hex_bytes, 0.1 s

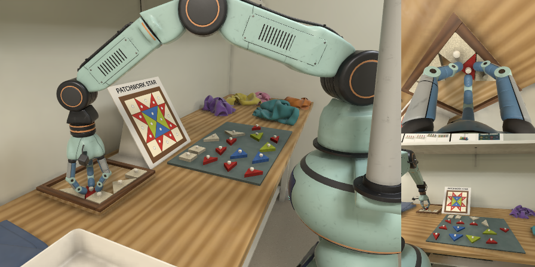R -291 380 661, 0 100 0, -98 0 19, 23, tips 0 -20 147, 17 10 146, -16 9 146. Base. Camera 419, 0 33 95, 100 -1 0

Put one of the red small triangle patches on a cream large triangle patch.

7FE7F879B7FD7F2800D1D800800800800800800800800800800800800
